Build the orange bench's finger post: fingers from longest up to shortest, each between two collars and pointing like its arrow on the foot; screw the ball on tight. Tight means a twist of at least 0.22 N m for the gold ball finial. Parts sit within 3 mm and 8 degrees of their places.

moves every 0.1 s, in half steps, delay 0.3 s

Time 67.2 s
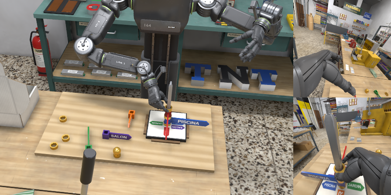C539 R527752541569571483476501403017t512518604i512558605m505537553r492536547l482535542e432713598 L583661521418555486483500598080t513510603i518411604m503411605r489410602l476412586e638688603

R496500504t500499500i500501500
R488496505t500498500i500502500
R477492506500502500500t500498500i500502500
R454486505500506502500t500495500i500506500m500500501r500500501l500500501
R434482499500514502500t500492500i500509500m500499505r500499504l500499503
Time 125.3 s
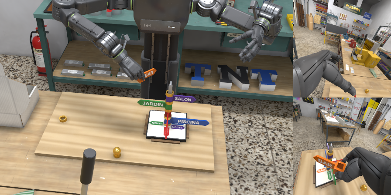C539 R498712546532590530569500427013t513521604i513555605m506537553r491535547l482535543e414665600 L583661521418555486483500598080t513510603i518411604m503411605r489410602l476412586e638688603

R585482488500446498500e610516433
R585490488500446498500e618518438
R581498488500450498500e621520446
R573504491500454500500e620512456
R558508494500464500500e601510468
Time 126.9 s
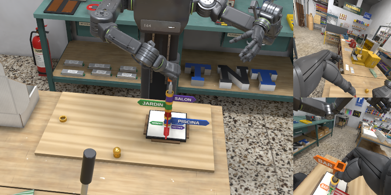C539 R528708540505589545599500489013t513521604i513555605m506537553r491535547l482535543e455669578 L583661521418555486483500598080t513510603i518411604m503411605r489410602l476412586e638688603

hold
R496498504
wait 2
R498502504
R498508502498498500500
R498518502
R498526502
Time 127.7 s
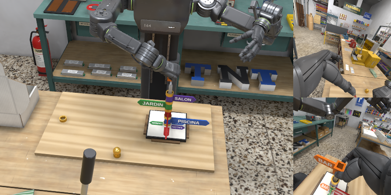C539 R528708540505589545599500489013t514521604i513555605m506537553r491536547l482535543e454669578 L583661521418555486483500598080t513510603i518411604m503411605r489410602l476412586e638688603

R498532502498498500500
R498536504
R498536504
R498536504
R498536504
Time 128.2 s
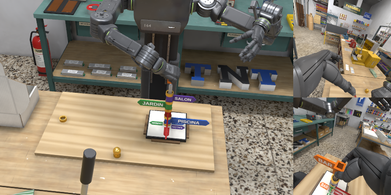C539 R528711540504590544600500490013t514521604i513555605m506537553r491536547l482535543e455671578 L583661521418555486483500598080t513510603i518411604m503411605r489410602l476412586e638688603

R498536502
R498538502
R496534502
R498528502
R498520502
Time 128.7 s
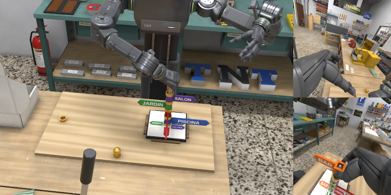C539 R528719540504590544600500491013t514521604i513555605m506537553r491536547l482535543e455675578 L583661521418555486483500598080t513510603i518411604m503411605r489410602l476412586e638688603

R498512502
hold
hold
hold
R496500502t501523493i503478492
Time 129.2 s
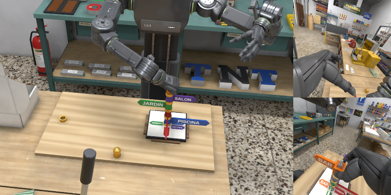C539 R528724540504590544600500491013t514521604i513555605m506537553r491536547l482535543e455678578 L583661521418555486483500598080t513510603i518411604m503411605r489410602l476412586e638688603

Rt500508498i501492498
R496502502t500499500i501500500
Rt500499500i500501500
Rt500498500i500501500
R498498502t500498500i500502500
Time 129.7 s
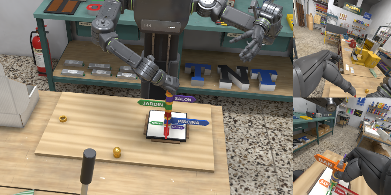C539 R528724540504590544600500491014t514520604i512556606m506537553r491536547l482535543e455679578 L583661521418555486483500598080t513510603i518411604m503411605r489410602l476412586e638688603

R498494496t500495500i500505500m500500502r500499501l500500501
R495490486500502500500t499491500i500511499m500499505r500499504l501498502e518494496
R485484471502506500500t499488500i500514500m500499506r500499503l500498504e524490496
R476482460502514500500t499491500i500510500m500499506r500499506l500499503
R459484454504524500500m500500505l500500502
R443488455506534499500l501500501
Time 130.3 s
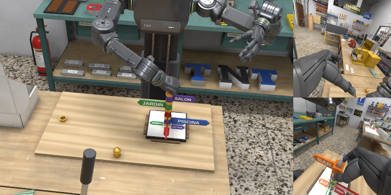C539 R528724539504590544600500490023t514514604i513563606m506537555r491535548l482534544e456678578 L583661521418555486483500598080t513510603i518411604m503411605r489410602l476412586e638688603

R430492459506542497500r500500502l500500501
R420496466508548497500l500500501
R417500472508552495500l500500501
R415502476508552495500l500500501e418498524
R414506480508554495500l500500501
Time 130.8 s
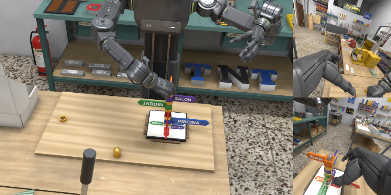C539 R521722531512588545597500475037t513505604i512573606m506536562r492534554l482533547e454677578 L583661521418555486483500598080t513510603i518411604m503411605r489410602l476412586e638688603

R412506485508554495500l501500501
R410510489507554493500l501500501
R411512493507552493500
R411514495507552491500l500500501e424500546
R411516499507552491500
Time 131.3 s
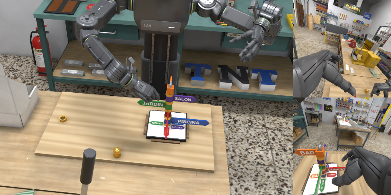C539 R506722525530586542582500443037t513505604i512573606m506536562r492534555l482533549e437677583 L583661521418555486483500598080t513510603i518411604m503411605r489410602l476412586e638688603

R412516501505552491500
R412518505505552491500
R412520507503552492500
R414522509503554492500
R415524512503554492500
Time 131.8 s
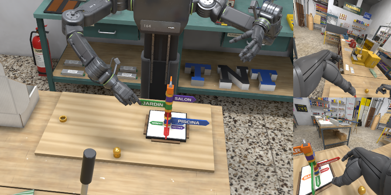C539 R489725523547582533557500418037t513505604i512573606m506536562r492534555l482533550e421677593 L583661521418555486483500598080t513510603i518411604m503411605r489410602l476412586e638688603

R417524514503554490500e450488559
R417526516503552490500e457484553
R419526518501552490500
R420528520501552490500
R420530522499552492500
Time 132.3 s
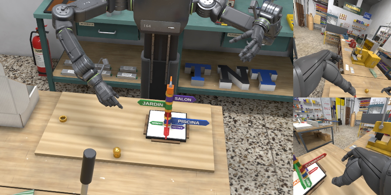C539 R473730524561578515524500403037t513505604i512573606m506536562r492534555l482533550e409676605 L582661521418555486483500599080t513510603i518411604m503411605r489410602l476412586e638688602

R416534526499552490500
R410538529499550490500
R399546534497546492500
R391552539497538494500
R394554541498528496500
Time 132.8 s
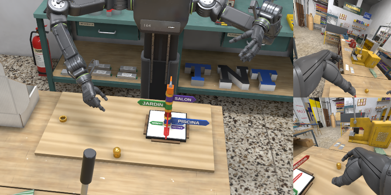C539 R457735526567574492489500401037t513505604i512573606m506536562r492534555l482533550e403671614 L582661521418555486483500598080t513510603i518411604m503411605r489410602l476412586e638688603

R403554540500518496500
R409552537500512498500
R407552539
R404552542
R404554546
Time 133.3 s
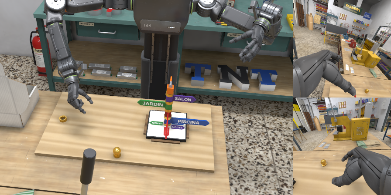C539 R439745532567570475465500406037t513505604i512573606m506536562r492534555l482533550e398673624 L583661521418555486483500599080t513510603i518411604m503411605r489410602l476412586e638688603

R403562552
R399572558
R402578562e513566545
R411574559e518570540
R431562551e519562534
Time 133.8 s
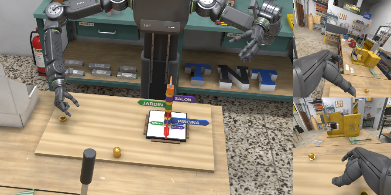C539 R421756540566570474463500407037t513505604i512573606m506536562r492534555l482533550e395692639 L582661521418555486483500598080t513510603i518411604m503411605r489410602l476412586e638688603

R450546539e519550526
R471528527
hold
hold
hold
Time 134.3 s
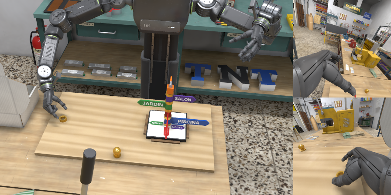C539 R405769549566570473463500407037t513505604i512573606m506536562r492534555l482533550e398704647 L582661521418555486483500598080t513510603i518411604m503411605r489410602l476412586e638688603

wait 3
R502498500
R504498500
R504498500
hold
hold
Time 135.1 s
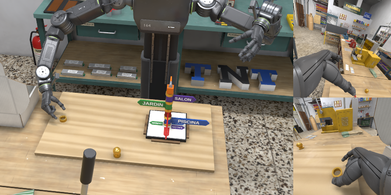C539 R403771551566570473463500407037t513505604i512573606m506536562r492534555l482533550e399706648 L582661521418555486483500598080t513510603i518411604m503411605r489410602l476412586e638688603

hold
R504506500t500504500i500497500
R508516499t500505500i500496500
R512528497t500505500i500496500e515532492
R514536497t500504500i500496500e521538492
R510536497t500504500i500495500
